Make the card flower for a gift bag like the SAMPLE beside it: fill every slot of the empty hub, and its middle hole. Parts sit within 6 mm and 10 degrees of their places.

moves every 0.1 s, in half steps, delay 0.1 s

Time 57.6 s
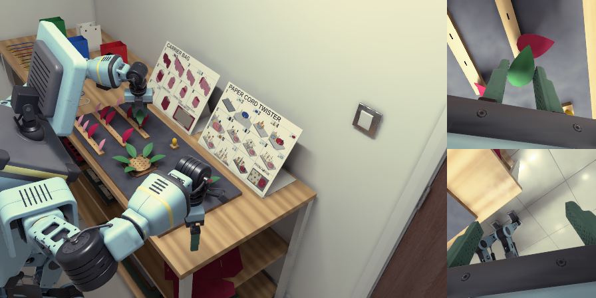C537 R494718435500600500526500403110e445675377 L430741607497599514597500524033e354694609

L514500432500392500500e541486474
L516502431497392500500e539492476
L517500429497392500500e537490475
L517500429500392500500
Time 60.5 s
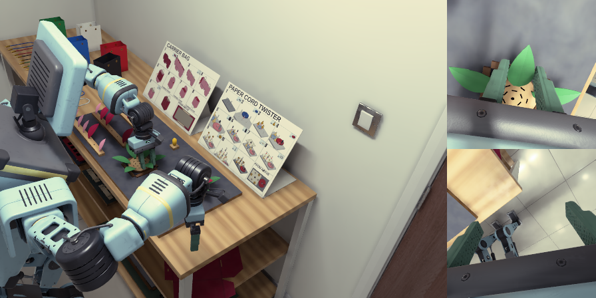C537 R494718435500600500526500403110e445674377 L448752541510599488422500438033e378679587

L502506499
L502506499
L500506500
L500506500
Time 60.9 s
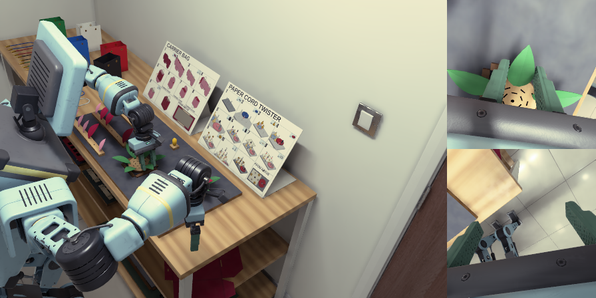C537 R494718435500600500526500403110e445674377 L448753541510599488422500438033e378679587

hold
hold
hold
L500504500
L500506500
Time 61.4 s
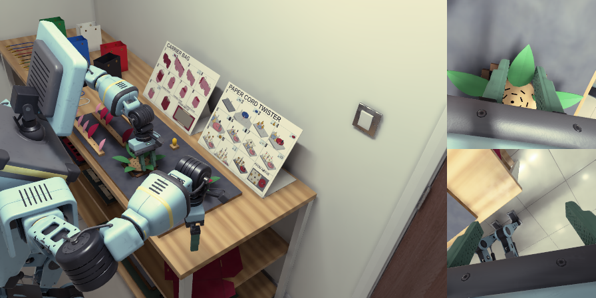C537 R494718435500600500526500403110e445674377 L448754541510599488422500438033e378680587

L500508500
L500504500500500500507
hold
hold
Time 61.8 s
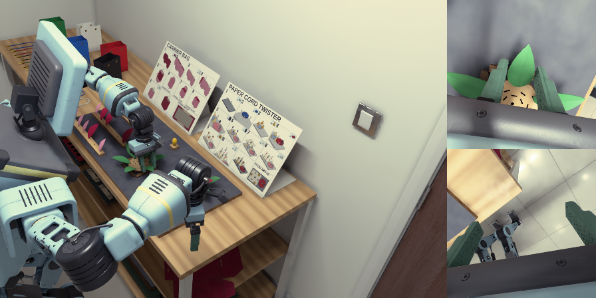C537 R494718435500600500526500403110e445674377 L448755541510599488422500438040e379680587

hold
L500498500
L498482501500504500500
L495464504500510500506
L492458512501532502500
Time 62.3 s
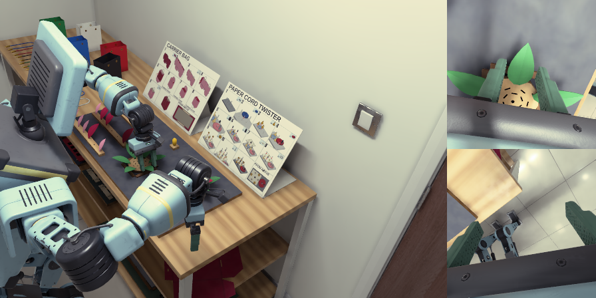C537 R494718435500600500526500403110e445674377 L448753541510599487421500439040e378680587

L487464519501556502500
L482480528503582500500
L476494537504600502500
L474500541506610501500
